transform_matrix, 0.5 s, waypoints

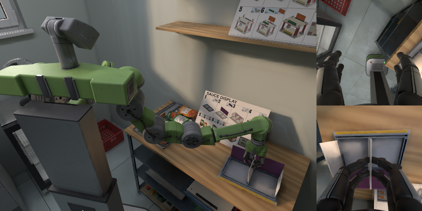R 195 -769 123, 2 -7 -100, 38 92 -6, 0, tips 19 -4 146, 18 9 146, -18 9 145, -18 -5 145. L 612 172 186, 0 0 -100, 0 -100 0, 126, tips 18 74 147, 18 -74 147, -18 -74 147, -18 74 147. Base. Camera -556 -487 931, 81 21 -54, 22 -97 -5
right matrix: -0.925 0.379 0.016 0.195 0.377 0.923 -0.075 -0.769 -0.043 -0.063 -0.997 0.123; gripper: 0.000; thumb: 0.019 -0.004 0.146; index: 0.018 0.009 0.146; middle: -0.018 0.009 0.145; ring: -0.018 -0.005 0.145
left matrix: 1.000 0.000 -0.002 0.612 0.000 -1.000 0.001 0.172 -0.002 -0.001 -1.000 0.186; gripper: 0.126; thumb: 0.018 0.074 0.147; index: 0.018 -0.074 0.147; middle: -0.018 -0.074 0.147; ring: -0.018 0.074 0.147
base: 0.000 0.000 0.000

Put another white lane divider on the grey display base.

right matrix: -0.927 0.374 0.039 0.202 0.364 0.917 -0.163 -0.768 -0.096 -0.136 -0.986 0.110; thumb: 0.019 0.020 0.131; index: 0.018 -0.025 0.124; middle: -0.018 -0.022 0.126; ring: -0.018 0.025 0.126
left matrix: 1.000 0.000 0.000 0.612 0.000 -1.000 0.000 0.171 0.000 0.000 -1.000 0.186
base: 0.000 0.000 0.001
